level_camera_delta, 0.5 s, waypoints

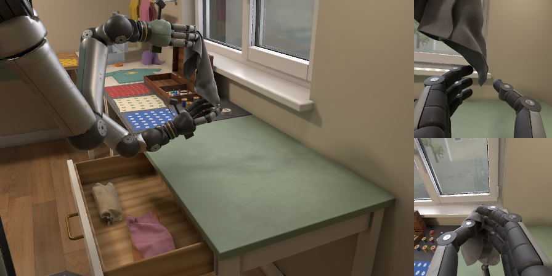R -49 164 1203, 86 15 50, 50 1 -86, 0, tips 0 -10 145, 23 -1 145, 0 7 149, -23 -2 146. L 21 398 1192, 89 -37 28, 30 0 -95, 35, tips 0 27 145, 23 -25 146, 0 -26 146, -23 -25 146. Base. Camera 1327, 0 39 92, 100 1 0

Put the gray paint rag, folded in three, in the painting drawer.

R501500500500499500500t500510495i500500500m500489496r500498499 L502490500500500500498t500498500i500502500m500502500r500502500 B500500500
